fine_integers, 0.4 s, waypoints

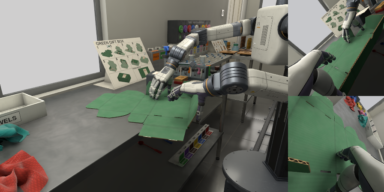R 628 143 14, 13 -6 -99, 59 81 3, 96, tips 14 -14 122, 21 106 124, 3 106 125, -13 106 122, -28 101 104. L 544 425 63, 26 -27 -93, -65 66 -38, 96, tips 16 12 123, 21 -105 124, 4 -107 125, -12 -107 122, -28 -105 102. Base. Camera 637 1125 348, 8 -94 -33, -100 -8 -2
62800,14293,1382,9249,28521,-253,9600,1371,-1377,12234,2112,10563,12425,314,10552,12489,-1280,10643,12193,-2753,10097,10405,54387,42525,6302,-11107,27328,-5344,9600,1564,1232,12280,2105,-10544,12393,373,-10658,12533,-1249,-10692,12157,-2803,-10474,10199,0,0,0

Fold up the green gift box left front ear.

62790,14096,385,9250,28600,-415,9600,1676,-1174,12338,2143,10536,12376,514,10652,12589,-1286,10660,12189,-2805,10398,10227,57668,41179,5507,-9819,28222,-5060,9600,1554,1221,12283,2171,-10577,12392,456,-10604,12507,-1240,-10648,12149,-2830,-10428,10283,7,-2,-3
